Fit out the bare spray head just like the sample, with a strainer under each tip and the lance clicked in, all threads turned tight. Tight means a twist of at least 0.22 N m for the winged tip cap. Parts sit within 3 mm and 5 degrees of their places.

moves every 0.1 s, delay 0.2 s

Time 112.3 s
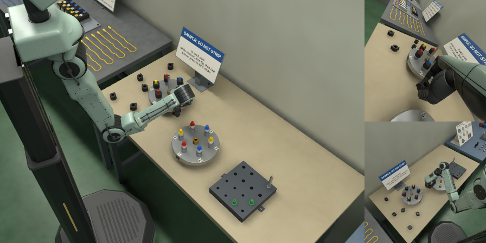C548 R500828558500600501490499600014t520533648i520580650m508553578r487550569e431807514

R532482464500514500500t501510498i502490498
R527485459500515499500t501509498i501491498
R521489455499514499500t501510498i501490498
R515493452499513500500t501511497i501489497
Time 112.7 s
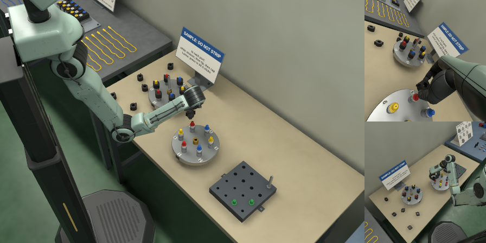C548 R515819544499600501513499599015t519533648i520580650m508554576r486552568e442804511

R510498450499513500500
R506503450499512500500
R502511455499510500500
R500518462499508499500
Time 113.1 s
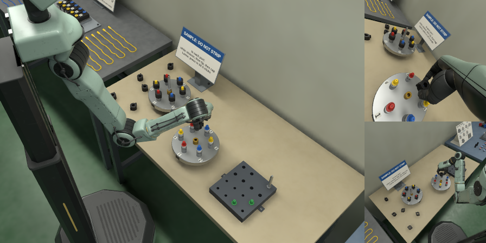C548 R522815523500600501533499594014t519533648i520580650m508554576r486552568e445803503

R499522477499505499500
R499523492499502500500
R500520499
R500514501t501509498i501491498
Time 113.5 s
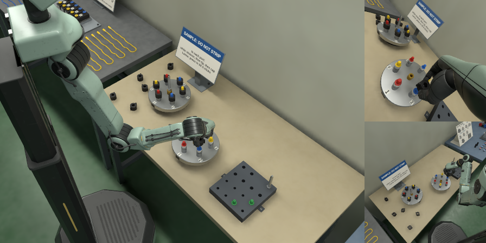C548 R522822506500600501545499589015t519533648i520580650m508554576r486552568e440804499

R500507501t501508498i501492498
Rt501504499i501495499
Rm500500502r500499501
Rm500500503r500499502
